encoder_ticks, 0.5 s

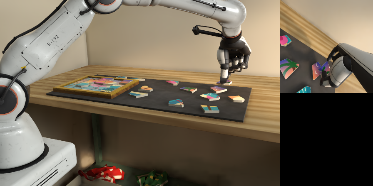R joints 47 42 62 16 61 -74, 656 -482 42, 0 0 -100, 100 -7 0, 29, tips 22 32 158, 23 100 157, 9 63 89, -14 60 80, -31 60 72. Torso joints 358. Camera -385 -569 309, 88 38 -29, 39 -92 -3
2584,2528,2750,2226,2737,1206,29,22,32,158,23,100,157,9,63,89,-14,60,80,-31,60,72,358

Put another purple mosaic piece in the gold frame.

2457,2301,3103,2172,2449,1597,14,23,40,156,24,93,155,9,63,90,-14,61,80,-31,60,72,358
